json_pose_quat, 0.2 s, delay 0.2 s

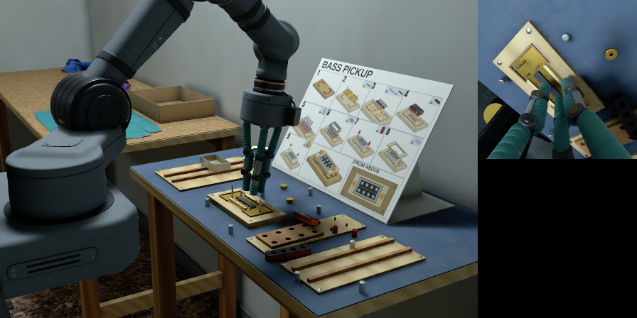R 491 184 50, -17 0 -99, 98 3 -17, 20. Base. Camera -104 -839 493, 46 83 -31, 88 -48 -1
{"arm": {"position": [0.491, 0.184, 0.050], "rotation": [0.061, -0.693, -0.716, 0.060], "gripper": 0.020}, "base": [0.000, 0.000, 0.000]}

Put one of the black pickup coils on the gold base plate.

{"arm": {"position": [0.479, 0.122, 0.076], "rotation": [0.052, -0.544, -0.837, 0.033], "gripper": 0.039}}
